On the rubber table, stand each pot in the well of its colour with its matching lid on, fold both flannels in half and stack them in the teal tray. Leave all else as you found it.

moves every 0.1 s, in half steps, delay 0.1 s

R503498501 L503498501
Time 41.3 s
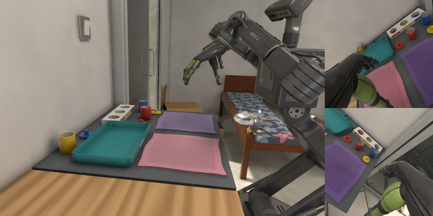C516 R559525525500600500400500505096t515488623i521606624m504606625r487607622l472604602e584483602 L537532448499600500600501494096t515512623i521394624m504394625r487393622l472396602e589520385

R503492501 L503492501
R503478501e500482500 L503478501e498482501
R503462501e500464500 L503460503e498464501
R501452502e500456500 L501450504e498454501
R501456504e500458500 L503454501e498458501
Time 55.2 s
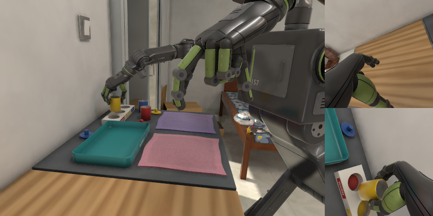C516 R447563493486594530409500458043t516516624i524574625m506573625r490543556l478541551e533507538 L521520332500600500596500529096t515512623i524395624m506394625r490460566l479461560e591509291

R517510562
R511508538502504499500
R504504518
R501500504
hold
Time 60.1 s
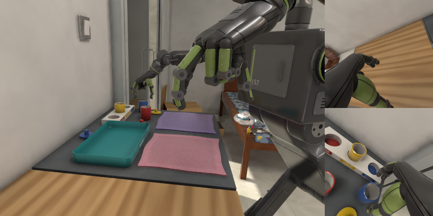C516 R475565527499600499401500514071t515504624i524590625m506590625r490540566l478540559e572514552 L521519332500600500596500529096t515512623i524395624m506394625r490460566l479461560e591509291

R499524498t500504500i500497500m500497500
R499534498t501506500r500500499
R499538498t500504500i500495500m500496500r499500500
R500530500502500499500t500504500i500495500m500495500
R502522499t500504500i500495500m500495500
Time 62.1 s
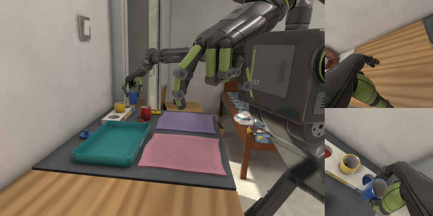C516 R460563527500600499401500513042t515517624i524574625m506574625r491540561l479540555e559511550 L521519332500600500596501529096t515512623i524395624m506394625r490460566l479461560e591509291

R460510499
R484506501r500501497l500501498
hold
hold
Rr499501499l500501498
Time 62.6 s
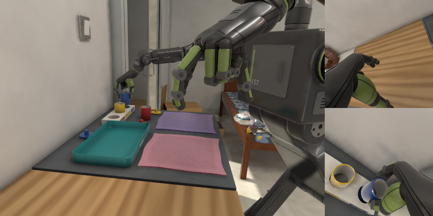C516 R451565527500600499401500513042t515517624i524574625m506574625r491541557l479541553e549509547 L521520333500600500596500529096t515512623i524395624m506394625r490460566l479461560e591509291

R501498497
R501508497498500501500
R504520499t503524495r500502499
R504526501498500501500
R502526499
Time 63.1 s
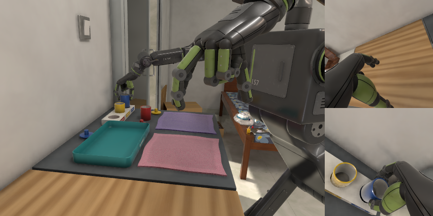C516 R451568527500600498401500513042t515517624i524574625m506574625r490542556l478541551e549509547 L520520332500600500596500529096t515512623i524395624m506394625r490460566l479461560e591509291

R501526497
R503524497
R504512499
hold
hold
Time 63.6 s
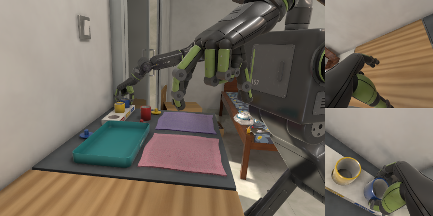C516 R452574526500600498401500513042t515517624i524574625m506574625r490543556l478541551e548510547 L520520332500600500596500529096t515512623i524395624m506394625r490460566l479461560e591509291

hold
Rt501513498i499494499m500494499
R502496499t500501500i500500501m500499500
R502494499t500498500i500502500m500502500
R502490499t500496500i500504500m500504500
R502482499t500491500i500511500m500511500r500499502l500499501
R501472497t500487500i499514500m500515500r500497503l500498505
R505464496t500491500m500511500r500498506l500499504
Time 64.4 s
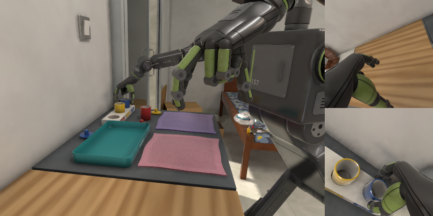C516 R451571526500600498401500513062t515507625i524585626m506585626r490542557l478540552e549509547 L520520332500600500596500529096t515512623i524395624m506394625r490460566l479461560e591509291

R513456489t500497500i499505500m500505500r500499504l500499503
R532452470i500501500l501499504
R551454451r500501504l501499504
R563468438l501500504
R567482432r500500502
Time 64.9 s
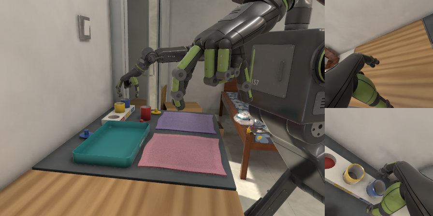C516 R459561519499600498401500513070t515504625i524589626m506590626r490541563l479539558e554509549 L520520332500600500596500529096t515512623i524395624m506394625r490460566l479461560e591509291

R569494430r500500502l500500501e525510504
R567498432502500499500r500499501e520510504
R563504438e513506502
R556510442r500499501e508502499
R541516458
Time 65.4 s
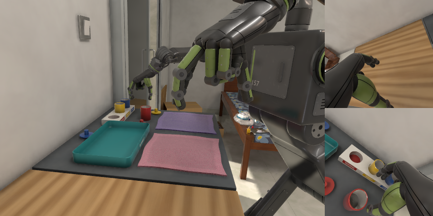C516 R477561502499600499401499514070t515504625i524589626m506590626r490540566l479539560e560511550 L521519332500600500596500529096t515512623i524395624m506394625r490460566l479461560e591509291

R522518478
R509512490
R503502497
hold
hold
hold
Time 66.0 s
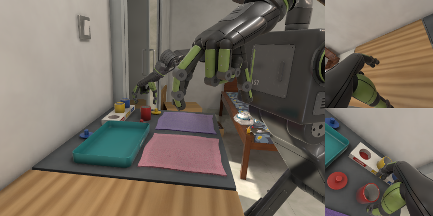C516 R481564497500600499401500513070t515504625i524589626m506590626r490540566l479539560e560511550 L521520332500600500596500529096t515512623i524395624m506394625r490460566l479461560e591509291

hold
R500500500
hold
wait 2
R503512501
R504528501t500503500i500497500m500497500
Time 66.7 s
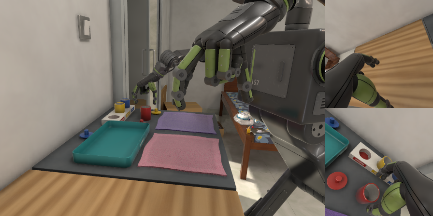C516 R481565498500600499401500513070t515504625i524589626m506590626r490540566l479539560e560511550 L521520332500600500596500529096t515512623i524395624m506394625r490460566l479461560e591509291

R504538501t500505500i500498500r500500499
R502538499t500504500i500497500m500496500r500501500
R502532499t500504500i500496500m500495500
R502524499t500504500m500495500
R502512499i500496500m500495500
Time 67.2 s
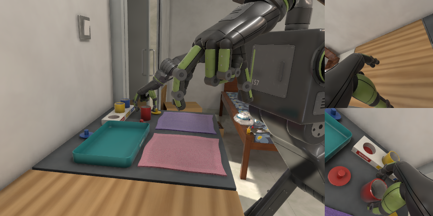C516 R481574498500600499401500513061t515509625i524585626m506585626r490541566l479539560e559511550 L520520332500600500596500529096t515512623i524395624m506394625r490460566l479461560e591509291

R502502499t500504500i500496500m500495500
Rt500504500i500495500m500495500
Ri500495500m500494500
Rt500504500i500495500m500494500
Rt500504500i500495500m500494500
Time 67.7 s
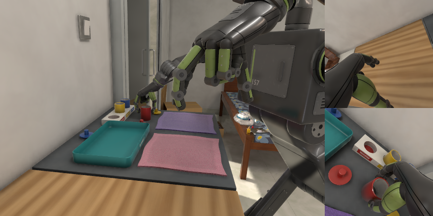C516 R481576498500600499401500513048t515514625i524578626m506577626r490541566l479539560e559511550 L521520332500600500596500529096t515512623i524395624m506394625r490460566l479461560e591509291

Rt500499500i500494500m500500499
R500494500i500494500
R492476496t500506499i500498499m500496499
R478458491t501517498i499495499m500491499r500500497l500501498
R451454481t502526495i499492498m500488497l501500497
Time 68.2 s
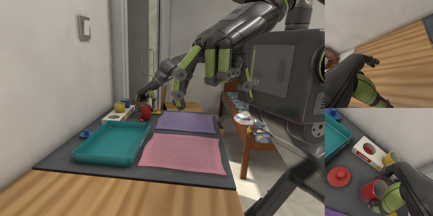C516 R480572497500600499401500513045t515514625i524574626m506574625r490541566l479539560e558511550 L521520332500600500596500529096t515512623i524395624m506394625r490460566l479461560e591509291

R424460471t502525495i499489498m500488497
R410472468t501525495i499487498m499487496r500500497l501501498
R410484468t501524495l501500498
R413492469r499500497l500500498e420482454
R420496471m500487496r499500497l500500498e426482452
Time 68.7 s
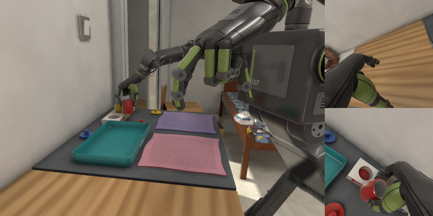C516 R459565490500600499401501513043t516516624i524574626m506573625r491541562l479540556e540508543 L520520332500600500596500529096t515512623i524395624m506394625r490460566l479461560e591509291

R436496475
R458498483r500501497l500501498
R480496492501500502500
R495496498
Ri498488497r500501498l500501498
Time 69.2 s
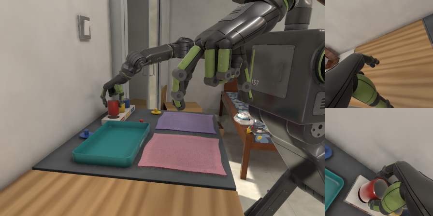C516 R446565485500600499401500513043t516516624i524574626m506573625r490541558l478541553e528505534 L520520332500600500596500529096t515512623i524395624m506394625r490460566l479461560e591509291

hold
hold
R502500499504502501500
R502500499507502502500
R503500497507500502500r500501499
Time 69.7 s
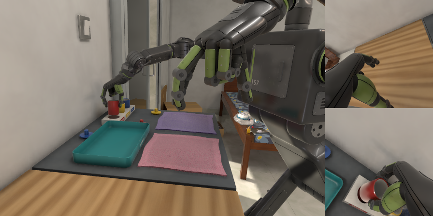C516 R446566485499600502401499514043t516516624i524574625m506573625r490542556l478541551e527505534 L520520332500600500596500529096t515512623i524395624m506394625r490460566l479461560e591509291

R504500499509500501500
R502500499508500499500
R501502497506500500500
R502506499507500502500
R502514499
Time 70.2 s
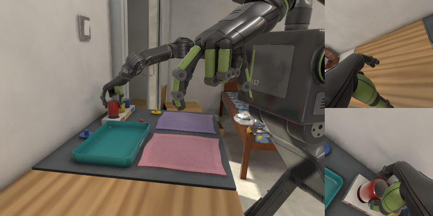C516 R446567485499600508401498514043t516516624i524574625m506573625r490543556l478542551e525505532 L520520332500600500596500529096t515512623i524395624m506394625r490460566l479461560e591509291

R502520499
R502526499502500499500
R502526499
R502524499
R502514499
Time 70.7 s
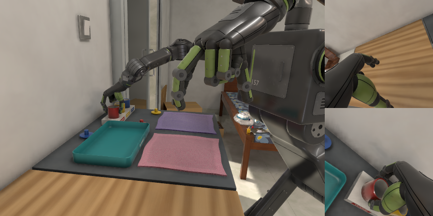C516 R446573485499599510401498514043t516516624i524574625m506573625r490543556l478542551e524507531 L520520332500600500596500529096t515512623i524395624m506394625r490460566l479461560e591509291

hold
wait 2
R503498501t500519497i499491499m500490497
Rt500506499i500497499m500497499
R503494501t500499500i500501500m500501500
R503490501t500497500i500503500m500503500
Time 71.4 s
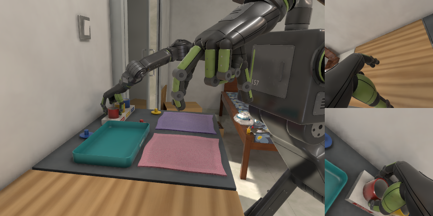C516 R446574484499599510401498514044t515515624i524574625m506574625r490543556l478542551e524507531 L520520332500600500596500529096t515512623i524395624m506394625r490460566l479461560e591509291

R502482499t500495500i500505500m500505500
R504472499t500487500i500516500m500517500r500500503l500500503
R509460497498500501500t500490500i500513500m500514500r500499503l500499503
R520454495t500509500i500495500m500495500r500498510l501498508
R537460489496500499500t500512500i500490500r500498508
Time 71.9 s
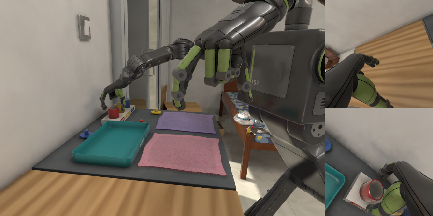C516 R447568484499600509401497514070t515504625i524589626m506589626r490542558l478541554e525506532 L520520332500600500596500529096t515512623i524395624m506394625r490460566l479461560e591509291

R550470485496500499500i500490500l501499505
R556480485496500499500t500509499i500494499m500494499
R558488484496500499500t500503500i500494500m500495500
R557494482494498500500t500503500i500494500m500496500
R555498483493498498500t500503500
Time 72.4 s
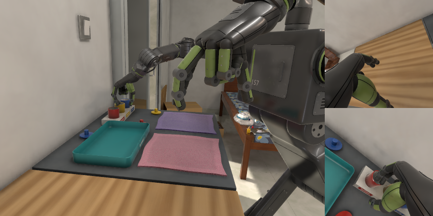C516 R462562480498600505401498513039t515519625i524573626m506572626r490540566l479539559e532506538 L521520332500600500596500529096t515512623i524395624m506394625r490460566l479461560e591509291

R558504484495500498500t500505499i500498499m500497499
R558510484496500499500t500503500i500499500m501500500
R555524483496500499500
R552536484496500499500i500501500m500501500
R535540490496500499500
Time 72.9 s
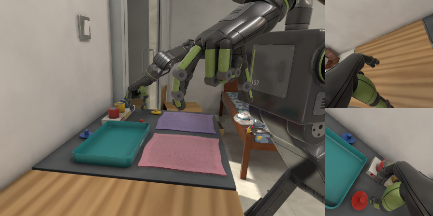C516 R476566476499600501401499513034t515523624i524571626m507571625r490540566l479539559e536507541 L521520332500600500596500529096t515512623i524395624m506394625r490460566l479461560e591509291

R518536496
R506522498e495498498
R502506499
hold
hold
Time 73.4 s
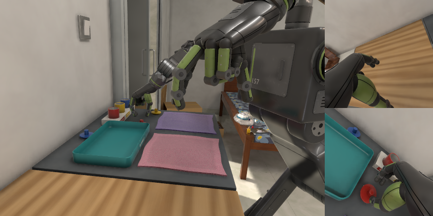C516 R479573475499600499401500513034t515522625i524572625m506571625r490540566l479539559e537508541 L520520332500600500596500529096t515512623i524395624m506394625r490460566l479461560e592508291

hold
hold
R503514501t500503499m500499500
R503532501t500508499i500498500m500497500r500500499l500500499
R503536501502500499500t500505500i500496500m500495500r500500501l500499500
R500528500l500499500
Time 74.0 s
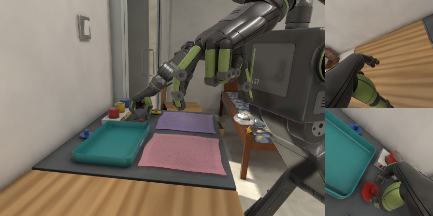C516 R479578475500600499401500513026t515528624i524570625m506569625r490540565l479539559e536509540 L520520332500600500596500529096t515512623i524395624m506394625r490460566l479461560e592508291

R502516499t500502500i500496500m500495500r500500501l500500501
Rt500503500i500496500m500495500
Rt500504500i500496500m500495500
Ri500496500m500495500
Rt499503500i500496500m500495500
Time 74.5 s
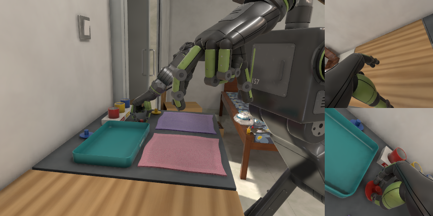C516 R479581475500600500401500513017t516531624i524564625m506562625r490540566l479539560e535510540 L520520332500600500596500529096t515512623i524395624m506394625r490460566l479461560e592508291

Rt499504500i500496500m500495500
Ri500496500m500495500
R503494501t500499500i500496500m500499500
R501478502i500496501
R498458501i500495500m500501499
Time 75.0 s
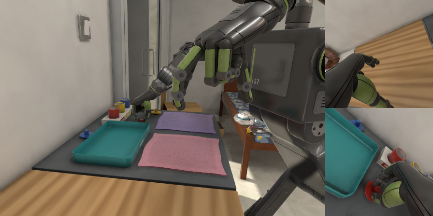C516 R479580475500600500401500513011t515532625i524559625m506558626r490540566l479539560e535510540 L520520332500600500596500529096t515512623i524395624m506394625r490460566l479461560e592508291

R491434503i500494500
R477418508t500502500m500499500
R455424516t501508498i499497499m500497499r500500499l500500499
R435442520t501511497i499497498m500495498r500500497l501500497
R420466526
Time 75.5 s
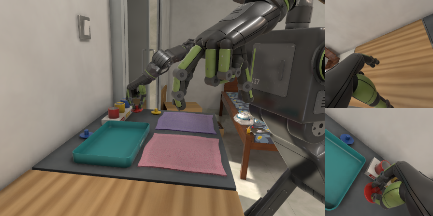C516 R471563478500600500401500513009t515532625i524555626m506557625r490540566l478539560e537507541 L521520332500600500596501529096t515512623i524395624m506394625r490460566l479461560e592508291

R414486528t502511497i499495498r500500497e474488481
R416496527t502512497i498494498m500496499r500500497l501500497e472488480
R426498526t502513496i498493497m499495498e474494481
R448504520t502514496i498491497m499494498r500500497e480496484
R468508511t502516495m499493497r500500497l500500498
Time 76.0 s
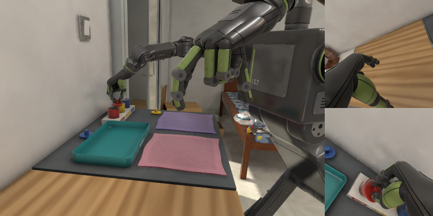C516 R449560484500600500401500513008t515534624i524556626m506557625r491540561l480539555e530504536 L520520332500600500596500529096t515512623i524395624m506394625r490460566l479461560e591509291

R487504505t502514496m500494498l500500498
Rt501511497i498493497m500496498r499500497l500500498
Rr499501498l500501498
hold
Rr500501499
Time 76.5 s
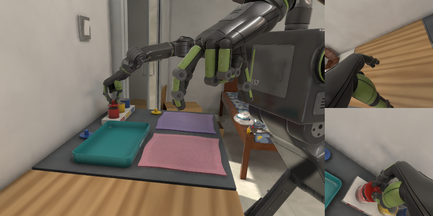C516 R446561485500600500401500513007t515534624i524556625m506556625r490540558l479540552e528504535 L520520332500600500596500529096t515512623i524395624m506394625r490460566l479461560e591509291

hold
R502498499501500502500r500501499l500501499
R502498499501500504500
R504498499502500506500
R504498499505500507500r500502499l500501500
R504498499505500507500
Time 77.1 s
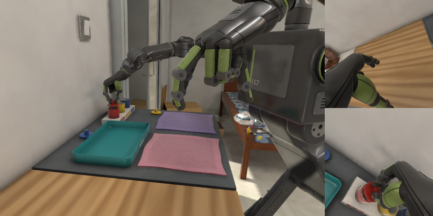C516 R446561485497600501401497513007t515534624i524556625m506556625r490542557l478541551e529504535 L520520332500600500596500529096t515512623i524395624m506394625r490460566l479461560e591509291

R504498499504500505500
R504502499502500506500
R503506497502500506500
R504512499
R502518499503500501500
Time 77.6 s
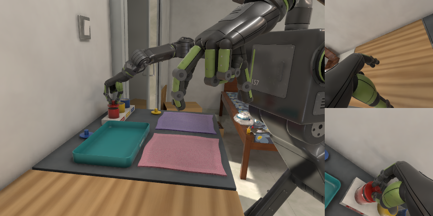C516 R446562485492600504401491513007t515534624i524556625m506556625r490543556l478542551e529505535 L520520332500600500596500529096t515512623i524395624m506394625r490460566l479461560e591509291

R502516499
hold
hold
Rt501509497i498494498m500497498
R503496501t500503499i499498499m500499499
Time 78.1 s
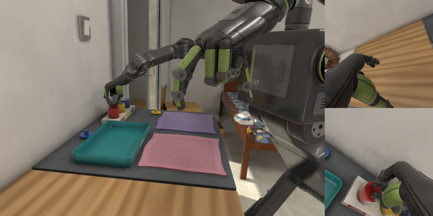C516 R447565485491600505401491513007t515534624i524556625m506556625r490543556l478542551e528506535 L520520332500600500596500529096t515512623i524395624m506394625r490460566l479461560e591509291

R503494501t500499500i500501500m500501500
R500490500t500497500i500503500m500503500
R502482499t500495500i500505500m500505500
R501476497t500487499i500515499m500515500r500498503l501498502
R497484484498508501500t500490500i500514500m500513501r500497504l500499503
